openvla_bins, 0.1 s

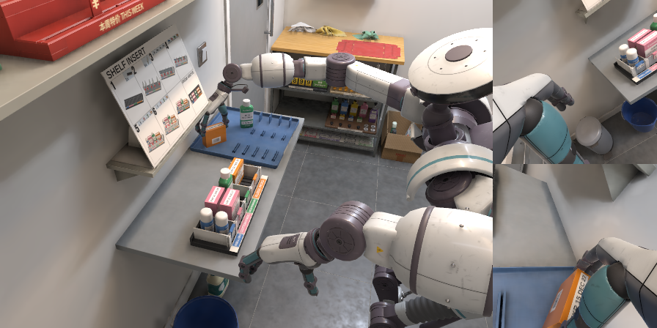R -142 -159 1676, 0 80 60, -83 34 -44, 99, tips 21 -1 154, 30 118 156, 6 118 154. L 75 256 837, 0 80 61, 95 20 -26, 119, tips 22 14 152, 30 -130 154, 6 -130 154. Base. Camera 972, 0 -80 -61

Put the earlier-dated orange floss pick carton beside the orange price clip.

129 122 122 128 129 129 180 128 128 128 128 128 128 128 128 128 128 128 128 128 128 128 255 128 128 128 128 128 128 128 128 128 128 128 128
